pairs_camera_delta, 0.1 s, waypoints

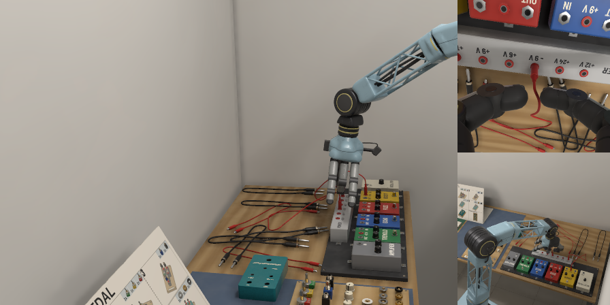R 338 115 1767, -8 95 30, -17 28 -94, 12, tips 0 -19 158, 30 124 158, 0 17 160, -30 123 158. Base. Camera 722, -5 -96 -27

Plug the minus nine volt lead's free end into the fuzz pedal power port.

position x=-14 y=-26 z=+17 rotation rx=+0.0 ry=+5.5 rz=+0.0 thumb thumb_x=+0 thumb_y=+0 thumb_z=+0 index index_x=+0 index_y=+1 index_z=-1 middle middle_x=+0 middle_y=+0 middle_z=+0 ring ring_x=+0 ring_y=+1 ring_z=-1 | base forward=+0 left=+0 turn_left=+0.0
